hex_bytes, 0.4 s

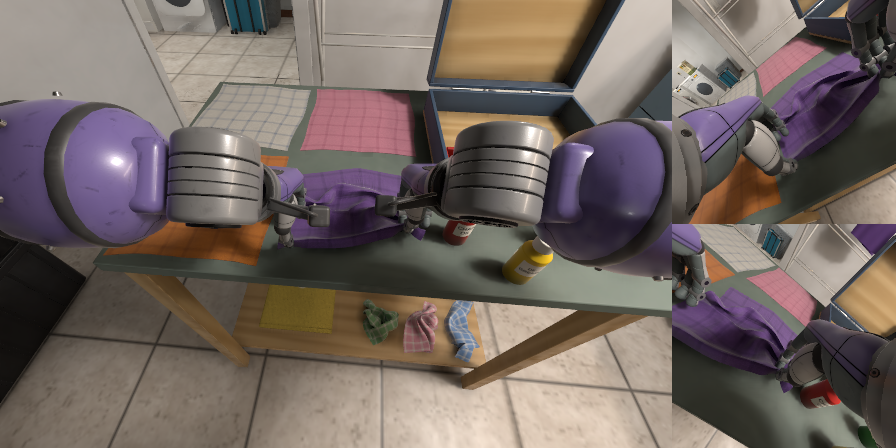R 111 348 275, 1 100 2, 0 -2 100, 0, tips 14 41 125, 22 54 125, 3 50 126, -13 47 122. L -68 352 273, 0 100 2, -11 2 -99, 40, tips 15 -19 125, 21 -74 125, 4 -74 125, -13 -74 122. Base. Head 5 52. Camera 394, 0 79 62, 100 0 0

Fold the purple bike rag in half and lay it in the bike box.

800800800800800800FFF80080080080080080080080080080080080080381B81D7FF80084A958800800800800800800800800800800800800800800800800800
